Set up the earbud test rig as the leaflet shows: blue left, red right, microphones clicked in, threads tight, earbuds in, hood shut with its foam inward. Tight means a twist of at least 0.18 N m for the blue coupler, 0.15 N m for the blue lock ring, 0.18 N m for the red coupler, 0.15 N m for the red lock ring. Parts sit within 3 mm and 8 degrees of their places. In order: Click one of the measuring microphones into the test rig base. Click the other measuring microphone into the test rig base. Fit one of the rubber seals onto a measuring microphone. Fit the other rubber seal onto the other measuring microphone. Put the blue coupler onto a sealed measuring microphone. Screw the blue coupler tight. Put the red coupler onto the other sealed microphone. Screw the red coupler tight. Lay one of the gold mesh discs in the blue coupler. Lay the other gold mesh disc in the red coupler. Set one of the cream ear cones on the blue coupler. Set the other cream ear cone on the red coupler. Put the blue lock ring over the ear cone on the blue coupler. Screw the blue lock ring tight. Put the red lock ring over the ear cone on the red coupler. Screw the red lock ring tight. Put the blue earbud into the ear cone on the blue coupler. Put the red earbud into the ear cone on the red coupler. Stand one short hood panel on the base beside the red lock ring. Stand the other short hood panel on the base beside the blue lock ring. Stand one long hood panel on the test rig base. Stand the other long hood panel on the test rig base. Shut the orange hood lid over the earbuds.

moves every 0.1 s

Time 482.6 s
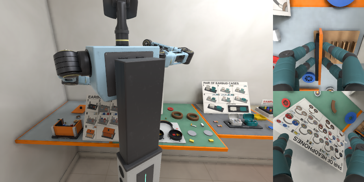C520 R521551511500600500415500447112t519434631i519566631m481566631r481434631e587517478 L436627493500600500495500400009t519513631i519487631m481487631r481512631e399545432

Lt500479489i500530481m500530482r500469481
Lt500481490i500529482m500529483r500471482
Li500529483
Lr500472483
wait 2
L499497499
L499494499
L499488498
L499479498
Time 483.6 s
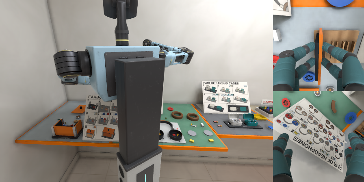C520 R521551511500600500415500447112t519434631i519566631m481566631r481434631e587517478 L436626493500600500495500400007t519512630i519488630m481488630r481511630e398544432

L498463498
L496449497500499500500
L488445493500494500500
L480451488500487500500
L475465485500473500500
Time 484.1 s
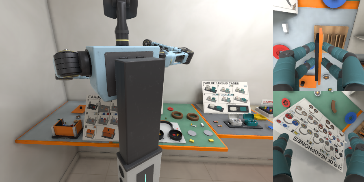C520 R521551511500600500415500447112t519434631i519566631m481566631r481434631e587517478 L434609491500600501500501400007t519512630i519488630m481488630r481511630e391536430

L472478485500461500500
L469489483499451500500
L464495481499447500500
L461498478499445500500
L458499477500445500500
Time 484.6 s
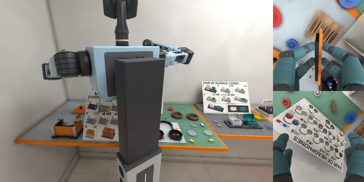C520 R521551511500600500415500447112t519434631i519566631m481566631r481434631e587517478 L423604483500600500557500418007t519512630i519488630m481488630r481511630e380534420

L457499476500445501500
L456499476500445501500
L456499476499444501500
L456500477499444500500
L457500477499444500500
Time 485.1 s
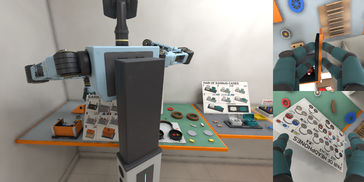C520 R521551511500600500415500447112t519434631i519566631m481566631r481434631e587517478 L408603471499600500598501480007t519512630i519488630m481488630r481511630e370535406

L457500477500445500500
L457500476500445501500
L456499476500445501500e481495465
L456499477499445501500e483493466
L456499477499444500500e484492464
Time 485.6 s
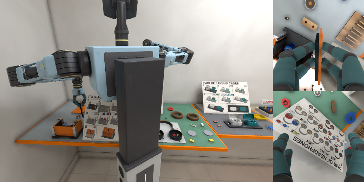C520 R521551511500600500415500447112t519434631i519566631m481566631r481434631e587517478 L393603459499600500585501553007t519512630i519488630m481488630r481511630e364534390

L457499477499444500500t500482492
L457499476499445500500
L458500477499446501500
L460501478499449501500
L470505483499461501500
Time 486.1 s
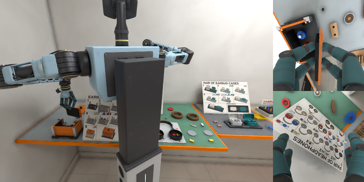C520 R521551511500600500415500447112t519434631i519566631m481566631r481434631e587517478 L378603447500600499526501597007t519512630i519488630m481488630r481511630e362531375

L480510489500475500500
L491509494500487500500
L496506497
hold
hold
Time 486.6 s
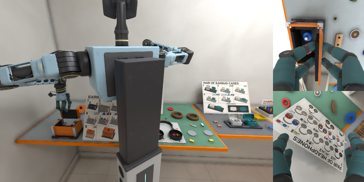C520 R521551511500600500415500447112t519434631i519566631m481566631r481434631e587517478 L374606444501600498503502600007t519512630i519488630m481488630r481511630e363531371

hold
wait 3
L501500500
hold
hold
hold
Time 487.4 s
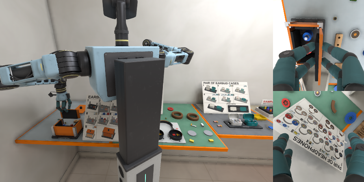C520 R521551511500600500415500447112t519434631i519566631m481566631r481434631e587517478 L374606444501600498503502600007t519512630i519488630m481488630r481511630e363531371

L500500498
L500501498
L500503498
L500504498
L500506498
L500507499
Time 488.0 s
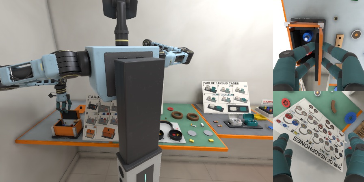C520 R521551511500600500415500447112t519434631i519566631m481566631r481434631e587517478 L374608443501600498503502600007t519512630i519488630m481488630r481511630e363532371

L500508499
L500507499
L500505499
hold
hold
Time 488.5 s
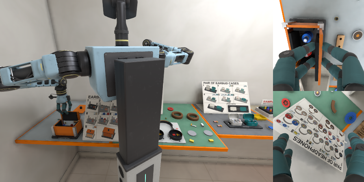C520 R521551511500600500415500447112t519434631i519566631m481566631r481434631e587517478 L374610444501600498503502600007t519512630i519488630m481488630r481511630e363533372

hold
hold
L500509499
L500519499
L500529498
L501532499
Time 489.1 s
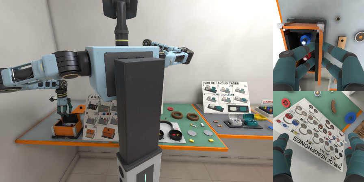C520 R521551511500600500415500447112t519434631i519566631m481566631r481434631e587517478 L374617443501600498503502600007t519512630i519488630m481488630r481511630e363534373

L501529498
L500523499
L500518498
L500514499
L501509499t500483492m500529482
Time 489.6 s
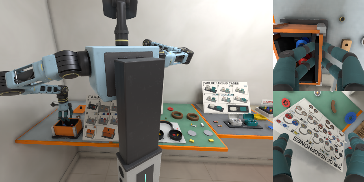C520 R521551511500600500415500447112t519434631i519566631m481566631r481434631e587517478 L374625443501600498503502600007t519512630i519488630m481488630r481511630e364538375

L500505499
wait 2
Lt500487494i500523488m500523488r500478488
Lt500495499i500508497m500508497r500492497
Lt500501500i500499500m500499500r500501500
Lt500503500i500497500m500497500r500503500
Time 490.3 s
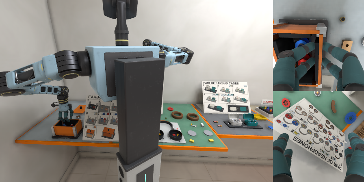C520 R521551511500600500415500447112t519434631i519566631m481566631r481434631e587517478 L374626443501600498503502600011t519513631i519486631m481486631r481513631e364539375

Lt500505500i500495500m500495500r500505500
Lt500512500i500488500m500489500r500512500
hold
Lt500507500i500493500m500493500r500508500
Lr500503500
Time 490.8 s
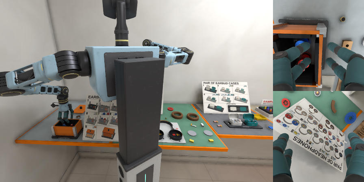C520 R521551511500600500415500447112t519434631i519566631m481566631r481434631e587517478 L374626443501600498503502600034t519525631i519475631m481475631r481525631e364539375

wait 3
L500498499
L500491499
L501482501
L506476513
L512475527e504496524
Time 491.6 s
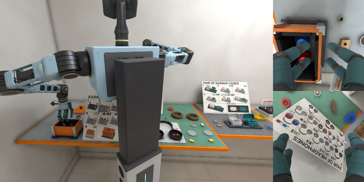C520 R521551511500600500415500447112t519434631i519566631m481566631r481434631e587517478 L374622444501600499503501600034t519525631i519475631m481475631r481525631e364537375

L520482545
L524491556
L524504556
L521515548
L515522531
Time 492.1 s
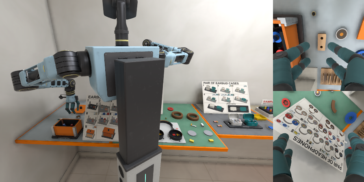C520 R521551512500600500415500447112t519434631i519566631m481566631r481434631e587517478 L378620465501600498503502600034t519525631i519475631m481475631r481525631e367540394

L508524516
L503518505
hold
hold
L500501499
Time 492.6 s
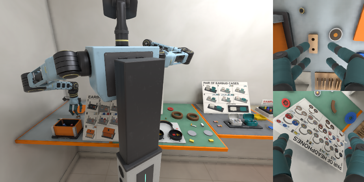C520 R521551511500600500415500447112t519434631i519566631m481566631r481434631e587517478 L379626470501600498503502600034t519525631i519475631m481475631r481525631e370544399

hold
hold
B502504497
B507514488
B514528476
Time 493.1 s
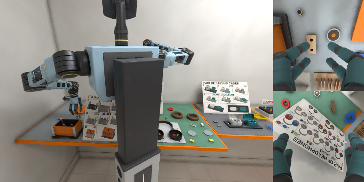C520 R521552510500600500414499449112t519434631i519566631m481566631r481434631e585517476 L378626472500600498506502600034t519525631i519475631m481475631r481525631e368544401

B520541466
B524550460
B525552457
B524547460
B519538468
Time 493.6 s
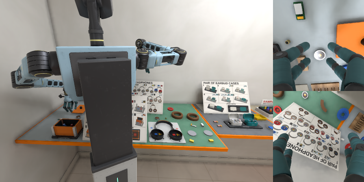C520 R507551503501600500408501461112t519434631i519566631m481566631r481434631e570517461 L361627484501600498519501598034t519525631i519475631m481475631r481525631e344544415

B512525479
hold
hold
hold
hold
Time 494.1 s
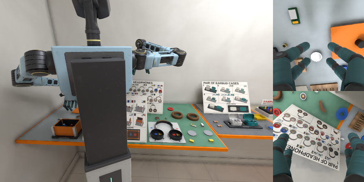C520 R508551501500600500407500463112t519434631i519566631m481566631r481434631e565517456 L361626487500600498522502598034t519525631i519475631m481475631r481525631e338544419

hold
hold
hold
hold
hold
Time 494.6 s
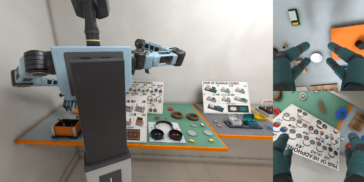C520 R507551502500600500407500463112t519434631i519566631m481566631r481434631e565517457 L360626487500600498522502598034t519525631i519475631m481475631r481525631e338544419

hold
hold
hold
L503500507500504500500
L507500517501510500500
